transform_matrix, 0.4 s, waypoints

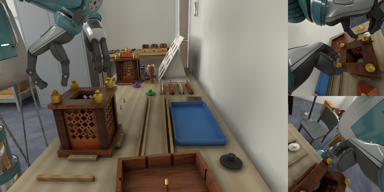R 318 -52 1035, 0 0 -100, -98 -18 0, 36, tips 15 21 124, 24 72 125, 7 72 125. L 404 60 1048, -1 1 -100, -60 80 1, 36, tips 16 -21 124, 24 -72 125, 6 -72 125. Base. Camera 590 -494 1153, -9 94 -34, 100 8 -5
right matrix: 0.178 -0.984 0.001 0.318 -0.984 -0.178 0.001 -0.052 -0.001 -0.002 -1.000 1.035; gripper: 0.036; thumb: 0.015 0.021 0.124; index: 0.024 0.072 0.125; middle: 0.007 0.072 0.125
left matrix: -0.798 -0.602 -0.006 0.404 -0.602 0.798 0.007 0.060 0.000 0.009 -1.000 1.048; gripper: 0.036; thumb: 0.016 -0.021 0.124; index: 0.024 -0.072 0.125; middle: 0.006 -0.072 0.125
base: 0.000 0.000 0.000

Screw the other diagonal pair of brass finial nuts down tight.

right matrix: 0.178 -0.984 0.002 0.318 -0.984 -0.178 0.002 -0.052 -0.001 -0.002 -1.000 1.035; gripper: 0.037
left matrix: -0.417 -0.909 0.001 0.425 -0.909 0.417 0.005 0.060 -0.005 0.001 -1.000 1.039; thumb: 0.015 -0.021 0.124; index: 0.024 -0.073 0.125
